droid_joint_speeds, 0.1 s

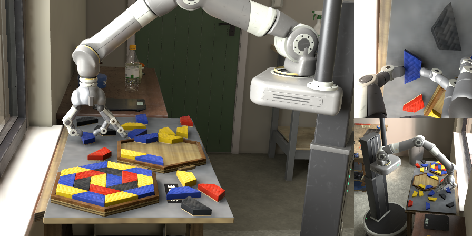R joints -32 62 -16 71 3 58 137, 682 268 871, 0 0 -100, -77 -64 0, 33, tips 0 -30 158, 30 118 163, 0 26 160, -30 118 163. Torso joints 836. Base. Camera -270 1809 1465, 36 -89 -28, -92 -39 5

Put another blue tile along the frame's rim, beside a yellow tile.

[-0.03, -0.24, -0.01, 0.24, -0.03, 0.00, -0.09, 0.81, 0.000, 0.000, 0.000, 0.000, 0.000, 0.000, 0.000, 0.000, 0.000, 0.000, 0.000, 0.000, 0.000, 0.000, 0.000, 0.00]
